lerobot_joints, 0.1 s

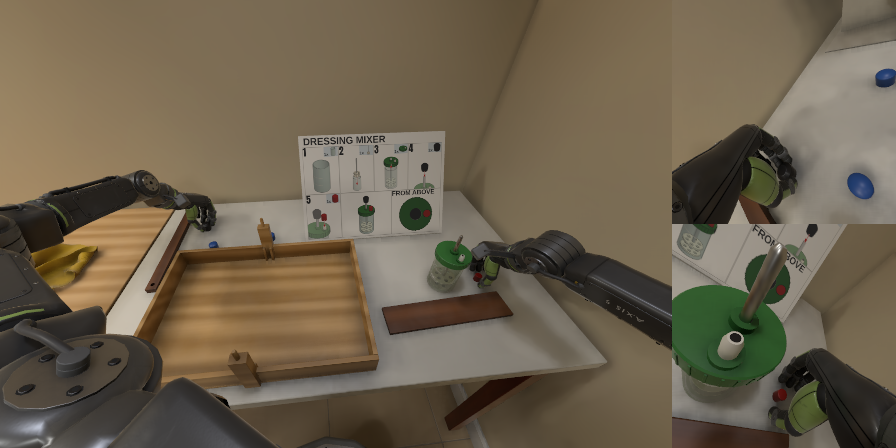R joints 81 31 -93 82 -119 51 -140, 607 -98 17, 0 0 -100, 93 37 0, 36, tips 15 21 124, 21 72 125, 4 73 126, -13 72 122, -28 75 109. L joints 59 90 -76 66 115 -40 -29, 415 668 21, 0 -1 -100, -99 -10 0, 19, tips 15 -29 124, 21 -62 126, 4 -64 125, -12 -57 122, -28 -60 109. Torso joints 346. Base. Head 28 41. Camera 97 42 523, 67 35 -66, 47 -88 0
{"right_j1.pos": 81.0, "right_j2.pos": 31.0, "right_j3.pos": -92.9, "right_j4.pos": 81.8, "right_j5.pos": -119.3, "right_j6.pos": 50.7, "right_j7.pos": -140.4, "right_grip.pos": 37, "right_thumb_x.pos": 15.1, "right_thumb_y.pos": 21.3, "right_thumb_z.pos": 124.3, "right_index_x.pos": 20.7, "right_index_y.pos": 71.9, "right_index_z.pos": 125.2, "right_middle_x.pos": 3.9, "right_middle_y.pos": 72.5, "right_middle_z.pos": 125.6, "right_ring_x.pos": -12.7, "right_ring_y.pos": 72.4, "right_ring_z.pos": 121.7, "right_little_x.pos": -27.5, "right_little_y.pos": 74.6, "right_little_z.pos": 109.0, "left_j1.pos": 58.8, "left_j2.pos": 89.7, "left_j3.pos": -76.5, "left_j4.pos": 66.0, "left_j5.pos": 115.2, "left_j6.pos": -39.9, "left_j7.pos": -29.1, "left_grip.pos": 19, "left_thumb_x.pos": 15.3, "left_thumb_y.pos": -29.3, "left_thumb_z.pos": 124.0, "left_index_x.pos": 21.4, "left_index_y.pos": -61.9, "left_index_z.pos": 125.7, "left_middle_x.pos": 3.8, "left_middle_y.pos": -64.0, "left_middle_z.pos": 125.1, "left_ring_x.pos": -12.5, "left_ring_y.pos": -57.4, "left_ring_z.pos": 121.9, "left_little_x.pos": -27.7, "left_little_y.pos": -60.0, "left_little_z.pos": 109.0, "t1.pos": 346.4, "forward.pos": 0.0, "left.pos": 0.0, "turn_left.pos": 0.0, "pan.pos": 28.0, "tilt.pos": 40.8}

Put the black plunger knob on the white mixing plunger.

{"right_j1.pos": 81.0, "right_j2.pos": 31.1, "right_j3.pos": -92.9, "right_j4.pos": 81.8, "right_j5.pos": -119.3, "right_j6.pos": 50.7, "right_j7.pos": -140.4, "right_grip.pos": 37, "right_thumb_x.pos": 15.1, "right_thumb_y.pos": 21.6, "right_thumb_z.pos": 124.8, "right_index_x.pos": 20.7, "right_index_y.pos": 72.0, "right_index_z.pos": 125.8, "right_middle_x.pos": 3.9, "right_middle_y.pos": 72.6, "right_middle_z.pos": 125.5, "right_ring_x.pos": -12.7, "right_ring_y.pos": 72.4, "right_ring_z.pos": 121.7, "right_little_x.pos": -27.6, "right_little_y.pos": 74.4, "right_little_z.pos": 109.0, "left_j1.pos": 59.2, "left_j2.pos": 90.2, "left_j3.pos": -76.0, "left_j4.pos": 67.2, "left_j5.pos": 114.3, "left_j6.pos": -40.5, "left_j7.pos": -28.3, "left_grip.pos": 3, "left_thumb_x.pos": 17.3, "left_thumb_y.pos": -51.7, "left_thumb_z.pos": 116.4, "left_index_x.pos": 20.1, "left_index_y.pos": -48.9, "left_index_z.pos": 120.3, "left_middle_x.pos": 4.7, "left_middle_y.pos": -56.7, "left_middle_z.pos": 122.2, "left_ring_x.pos": -12.5, "left_ring_y.pos": -57.2, "left_ring_z.pos": 121.9, "left_little_x.pos": -27.6, "left_little_y.pos": -59.6, "left_little_z.pos": 109.0, "t1.pos": 346.4, "forward.pos": 0.0, "left.pos": 0.0, "turn_left.pos": 0.0, "pan.pos": 27.8, "tilt.pos": 40.8}
